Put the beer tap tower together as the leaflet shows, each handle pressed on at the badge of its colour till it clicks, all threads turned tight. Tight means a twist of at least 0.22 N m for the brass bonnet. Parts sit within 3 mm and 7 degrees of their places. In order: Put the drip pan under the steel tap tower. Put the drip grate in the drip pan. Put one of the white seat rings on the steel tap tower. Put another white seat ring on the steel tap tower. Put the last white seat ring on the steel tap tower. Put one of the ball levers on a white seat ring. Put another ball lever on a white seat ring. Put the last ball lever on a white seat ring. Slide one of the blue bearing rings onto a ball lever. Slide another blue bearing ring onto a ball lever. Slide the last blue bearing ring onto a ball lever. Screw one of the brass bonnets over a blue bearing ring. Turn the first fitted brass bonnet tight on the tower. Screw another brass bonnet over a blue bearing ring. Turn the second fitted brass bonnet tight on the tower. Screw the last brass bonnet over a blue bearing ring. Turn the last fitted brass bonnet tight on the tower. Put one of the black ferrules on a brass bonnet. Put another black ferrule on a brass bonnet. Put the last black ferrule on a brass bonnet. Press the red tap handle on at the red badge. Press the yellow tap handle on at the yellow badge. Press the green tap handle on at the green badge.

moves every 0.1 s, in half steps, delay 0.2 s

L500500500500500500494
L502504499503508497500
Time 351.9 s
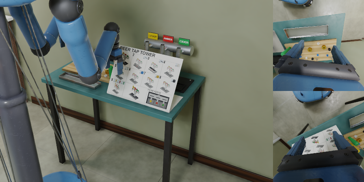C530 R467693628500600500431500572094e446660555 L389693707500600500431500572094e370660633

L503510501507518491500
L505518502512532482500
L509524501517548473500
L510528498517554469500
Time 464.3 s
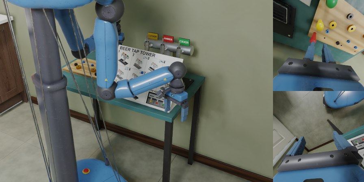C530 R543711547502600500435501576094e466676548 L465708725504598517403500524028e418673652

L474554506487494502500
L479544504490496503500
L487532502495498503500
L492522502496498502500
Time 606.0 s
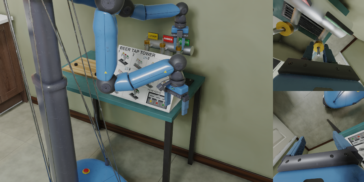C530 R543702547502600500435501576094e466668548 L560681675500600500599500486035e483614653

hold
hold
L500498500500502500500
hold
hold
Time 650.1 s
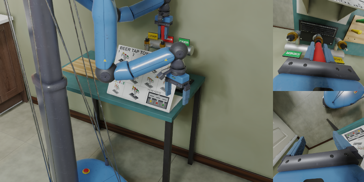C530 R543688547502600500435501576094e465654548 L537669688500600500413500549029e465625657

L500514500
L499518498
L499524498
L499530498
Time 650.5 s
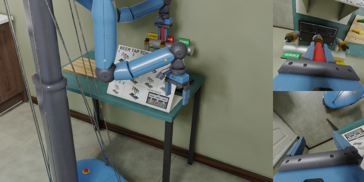C530 R542688547502600500435501576094e465654548 L537671688500600500413500549029e465625657

L499536498
L497540499
L497532499
L497524499
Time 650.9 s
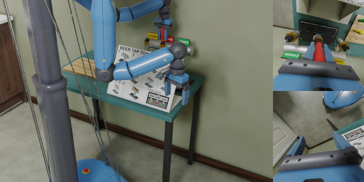C530 R542688546502600500435501576094e465654548 L537672689501600501413501549029e465625657

L497516499
L497506499
L497498499
L497492499
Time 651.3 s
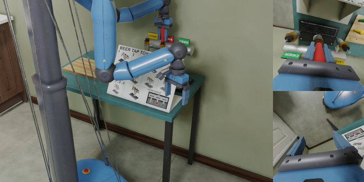C530 R542688547502600500435501576094e465654548 L537672689501600500413501549029e464625657

L497490499
hold
hold
L500494500
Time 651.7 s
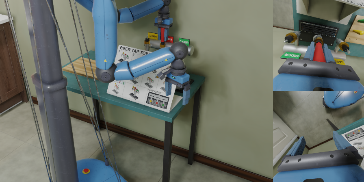C530 R543688547502600500435501576094e466654548 L537672688501600499413501549029e464626657

L500498500501500502521
hold
hold
hold
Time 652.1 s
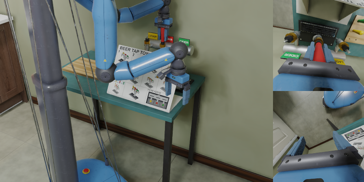C530 R543688547502600500435501576094e466654548 L537672688500600500413500549029e464625657

hold
L496502497
hold
hold
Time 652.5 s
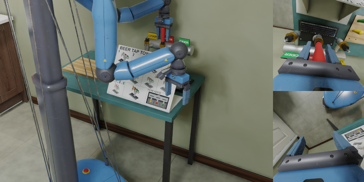C530 R543688547502600500435501576094e465654548 L537671689500600500413500549050e465625657

L500500500
hold
hold
L496488493
L489476483
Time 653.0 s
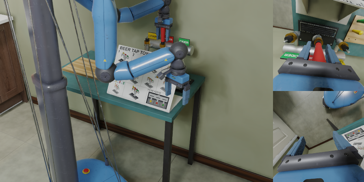C530 R543688547502600500435501576094e465654548 L537672688499600500413500549050e465625657

L478478473501500497500
L466486468502500495500
L446498477504500494500
L429508497506500495500
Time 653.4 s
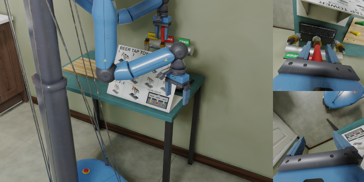C530 R543688547502600500435501576094e465654548 L534668684501600501413501549050e462628655

L410522518507500496500
L402536533505500497500
L402548542503500501500
L405552547502500504500
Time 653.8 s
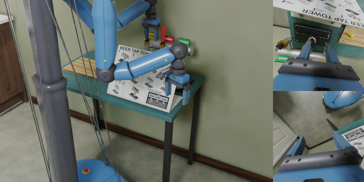C530 R543688547502600500435501576094e466654548 L520670684505600505413502550050e449639651

L408556548
L410560549499500503500
L415564549497500504500
L418568550497500504500
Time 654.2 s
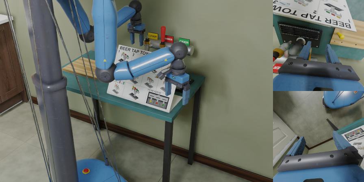C530 R543688547502600500435501576094e466654548 L496683695504600506413501550050e432647649

L419572549497500504500
L423572547496500504500
L432568543
L444560536496498502500
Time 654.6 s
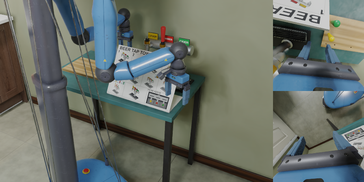C530 R543688547502600500435501576094e465654548 L478698706502600503413500550050e422651648

L457550526
L471540519
L483530511501500502500
L491520504
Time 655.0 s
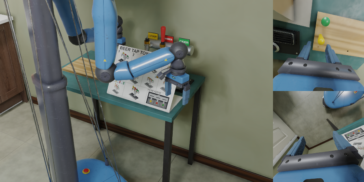C530 R543688547502600500435501576094e465654548 L467711713501600500413500549050e418651649

L496512502
L498506501500500500500
hold
hold
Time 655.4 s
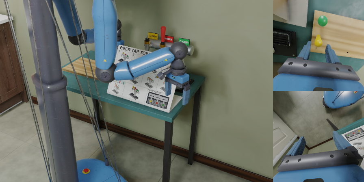C530 R543688547502600500435501576094e465654548 L465715714500600500413500549050e417651650

hold
L502518499
L502538499
L500552500
L500560500
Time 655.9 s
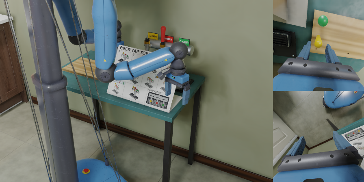C530 R543688547502600500435501576094e465654548 L465718714500600500413500549050e418651650

L500566500
L500564500
L500554500
L500542500500500500460
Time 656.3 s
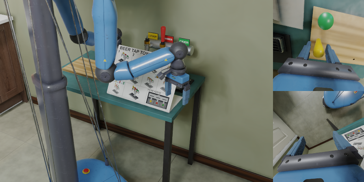C530 R543688547502600500435501576094e465654548 L465731714500600500413500549050e419650652

L499522498500500500460
L500506500500500500460
L500500500502500499460
L500498500502500499470
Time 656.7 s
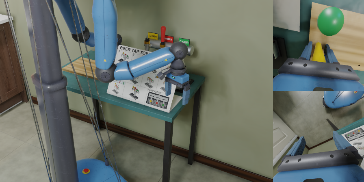C530 R543688547502600500435501576094e465654548 L465739714500600500413500549035e421649655

hold
hold
hold
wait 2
L500482500
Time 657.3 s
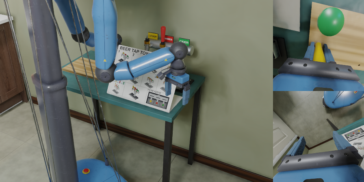C530 R543688547502600500435501576094e465654548 L465739714500600500413500549029e421649655

L500462500
L504450498500502500500
L509440496
L520422495504504498500
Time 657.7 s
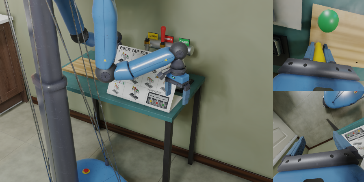C530 R543688547502600500435501576094e465654548 L465735714500600501413500549029e420650653

L528406493506508495500
L538396492506508495500
L548392489507508496500
L558392487507506496500
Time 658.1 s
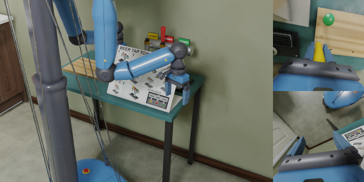C530 R543688547502600500435501576094e465654548 L470715713503600504415500553029e418651649

L564394486504502496500
L570398488504500496500
L573402486
L576406482503498496500
